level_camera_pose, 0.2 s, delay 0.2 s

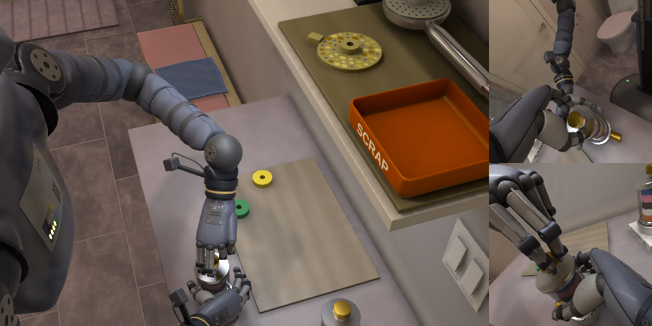R -88 1062 691, -24 43 87, 97 0 26, 86, tips 16 -5 124, 22 96 126, 5 96 126, -12 97 122, -28 95 107. L -92 978 692, 0 100 0, 16 0 99, 47, tips 22 -18 124, 23 -81 125, 5 -78 125, -9 -40 60, -21 -39 55. Camera 1140, -2 72 70, 100 2 0
R478766423476543587597500526086t500500500i500500500m500500500r500500500l500500500 L477745423500600500516500599047t500500500i500500500m500500500r500500500l500500500

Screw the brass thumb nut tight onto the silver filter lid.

R481762411478550584597500525096t499496500i499507499m499506500r499506500l500506496 L471735429500600500501500600060t494508500i501497500m502493501r499500505l500500503
